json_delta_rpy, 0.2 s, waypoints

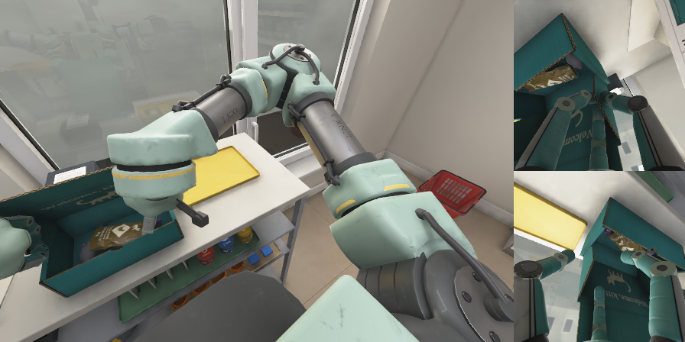R 441 -39 974, 62 9 -78, 0 99 11, 75, tips 0 -48 146, 38 22 147, -38 22 147. L 484 176 959, 69 -1 -72, 4 100 2, 0, tips 0 9 146, 6 -3 146, -4 -4 146. Base. Camera 94 -49 1288, 62 -45 -65, -59 -81 0

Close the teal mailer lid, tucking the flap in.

{"right": {"position": {"x": -10.3, "y": -14.6, "z": 9.7}, "rotation": {"roll": 6.3, "pitch": 2.9, "yaw": 0.7}, "grip": 0.67, "thumb": {"thumb_x": 0.0, "thumb_y": -7.8, "thumb_z": 0.9}, "index": {"index_x": 10.2, "index_y": 5.7, "index_z": -0.1}, "middle": {"middle_x": -11.8, "middle_y": 6.9, "middle_z": -0.5}}, "left": {"position": {"x": 0.1, "y": -0.2, "z": -0.5}, "rotation": {"roll": 0.1, "pitch": 0.0, "yaw": -0.1}, "grip": 0.14, "thumb": {"thumb_x": 0.0, "thumb_y": -20.1, "thumb_z": -12.3}, "index": {"index_x": -24.4, "index_y": 14.3, "index_z": -20.2}, "middle": {"middle_x": 23.1, "middle_y": 15.2, "middle_z": -20.0}}, "base": {"forward": -0.1, "left": -0.2, "turn_left": 0.0}}
